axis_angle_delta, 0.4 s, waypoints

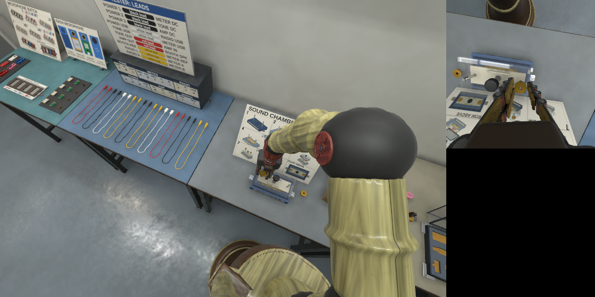R 411 294 116, 1 0 -100, -42 91 0, 31. Base. Camera 28 235 986, 38 29 -88, 61 -79 0

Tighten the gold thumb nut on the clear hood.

position: 0.1 0.0 -0.1; rotation: -0.04 0.07 -1.00 2.5; gripper: 2.3
